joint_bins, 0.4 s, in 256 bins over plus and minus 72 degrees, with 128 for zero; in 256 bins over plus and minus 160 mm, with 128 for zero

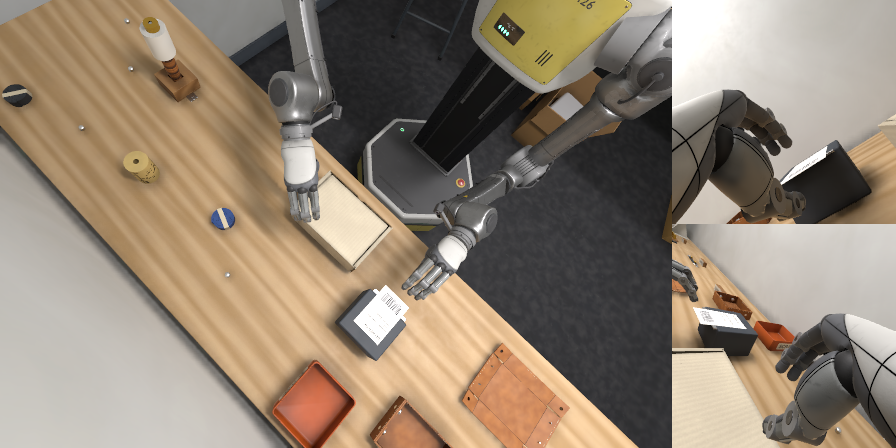R joints 73 56 -91 99 46 -8 52, 722 -83 146, 14 39 -91, 67 64 37, 49, tips 13 18 134, 25 83 136, 6 83 135, -11 84 132. L joints 3 2 -12 102 -44 -19 45, 674 204 93, 82 0 -57, -57 0 -82, 51, tips 13 -17 134, 25 -84 135, 7 -85 135, -11 -85 131. Torso joints 694. Base. Camera 923 58 825, -29 -10 -95, -69 71 14

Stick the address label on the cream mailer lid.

128 128 128 128 128 128 128 121 128 128 128 128 128 128 128 128 128 128 128 128 133 125 132 119 127 133 128 103 129 124 128 128 132 128 129 132 128 128 132 128 128 128 128 128
